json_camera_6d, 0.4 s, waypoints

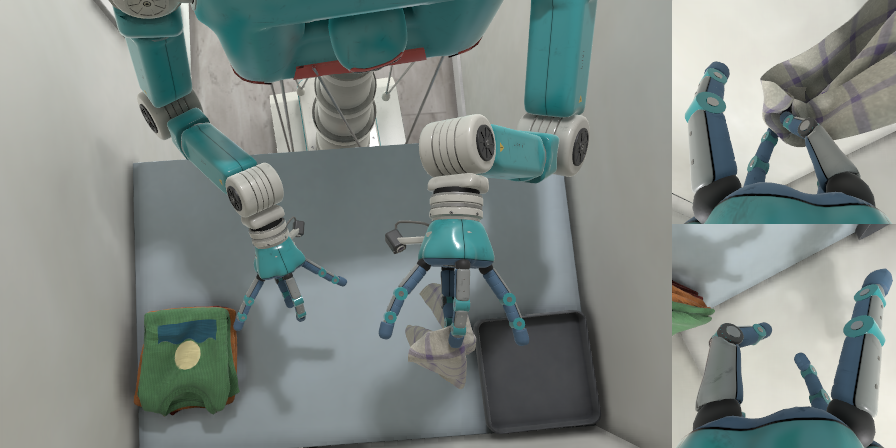R -69 140 908, 26 90 35, 37 24 -90, 40, tips 0 -27 123, 92 0 112, 0 27 123, -96 0 108. L 131 122 606, -5 99 -12, -2 12 99, 0, tips 0 3 125, 75 0 122, 0 -9 125, -76 0 122. Base. Camera 1932, 0 -13 -99
{"right": {"position": [-0.069, 0.140, 0.908], "rotation": [0.890, -0.364, 0.274, 0.374, 0.239, -0.896], "gripper": 0.040, "thumb": [0.000, -0.027, 0.123], "index": [0.092, 0.000, 0.112], "middle": [0.000, 0.027, 0.123], "ring": [-0.096, 0.000, 0.108]}, "left": {"position": [0.131, 0.122, 0.606], "rotation": [-0.999, -0.050, -0.013, -0.019, 0.122, 0.992], "gripper": 0.000, "thumb": [0.000, 0.003, 0.125], "index": [0.075, 0.000, 0.122], "middle": [0.000, -0.009, 0.125], "ring": [-0.076, 0.000, 0.122]}, "base": [0.000, 0.000, 0.000]}

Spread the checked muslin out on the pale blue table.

{"right": {"position": [-0.068, 0.139, 0.907], "rotation": [0.892, -0.361, 0.273, 0.366, 0.224, -0.903], "gripper": 0.040, "thumb": [0.000, -0.027, 0.123], "index": [0.096, 0.000, 0.108], "middle": [0.000, 0.027, 0.123], "ring": [-0.096, 0.000, 0.108]}, "left": {"position": [0.125, 0.125, 0.595], "rotation": [-0.998, -0.064, 0.016, 0.007, 0.130, 0.991], "gripper": 0.000, "thumb": [0.000, -0.034, 0.090], "index": [0.075, 0.000, 0.122], "middle": [0.000, 0.035, 0.073], "ring": [-0.075, 0.000, 0.122]}, "base": [0.000, 0.000, 0.000]}
